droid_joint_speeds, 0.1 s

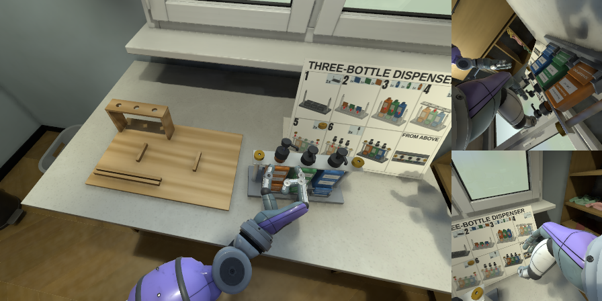R joints 127 118 -115 124 58 -35 78, 397 -444 243, 44 44 -78, 71 -71 0, 39, tips 14 20 124, 23 74 125, 7 74 126, -10 40 66. L joints 20 15 -60 109 -99 -22 5, 385 -114 173, 98 -3 19, 4 100 -2, 26, tips 15 -19 124, 15 -75 126, 6 -44 74, -10 -41 66. Torso joints 457. Base. Head 3 54. Camera 147 4 574, 58 3 -81, 5 -100 0

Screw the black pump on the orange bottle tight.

[0.00, 0.00, 0.00, 0.00, 0.00, 0.00, 0.00, 0.59, 0.000, 0.000, 0.000, 0.000, 0.000, 0.000, 0.000, 0.000, 0.000, 0.000, 0.000, 0.000, -0.06, -0.05, 0.09, 0.16, 0.03, -0.31, 0.58, 0.73, 0.000, 0.000, 0.000, 0.000, 0.000, 0.000, 0.000, 0.000, 0.000, 0.000, 0.000, 0.000, 0.000, 0.000, 0.000, 0.00, 0.00, 0.00]
